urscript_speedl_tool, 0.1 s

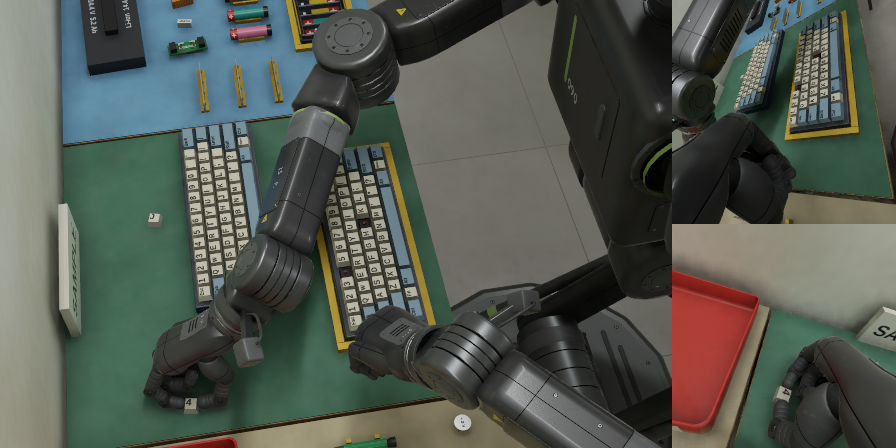R -183 1117 517, -1 94 -34, -100 0 1, 5, tips 17 32 107, 18 60 108, 7 43 72, -10 41 64, -21 39 58. L 62 1040 531, 0 100 1, 64 0 -77, 0, tips 21 -44 80, 17 -47 124, 6 -44 74, -10 -40 66, -23 -39 60. Base. Camera 1115, -1 82 58, 100 1 0

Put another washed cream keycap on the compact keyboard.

speedl(in_tool([0.015, 0.003, -0.035, 0.00, 0.00, 0.00]), a=5) # right
rq_move(247) # right
set_thumb([0.000, 0.000, 0.000]) # right
set_index([0.000, 0.000, 0.000]) # right
set_middle([0.000, 0.000, 0.000]) # right
set_ring([0.000, 0.000, 0.000]) # right
set_little([0.000, 0.000, 0.000]) # right
speedl(in_tool([0.000, 0.000, 0.000, 0.00, 0.00, 0.00]), a=5) # left
rq_move(255) # left
set_thumb([0.000, 0.000, 0.000]) # left
set_index([0.000, 0.000, 0.000]) # left
set_middle([0.000, 0.000, 0.000]) # left
set_ring([0.000, 0.000, 0.000]) # left
set_little([0.000, 0.000, 0.000]) # left
set_base([0.000, 0.000, 0.00])
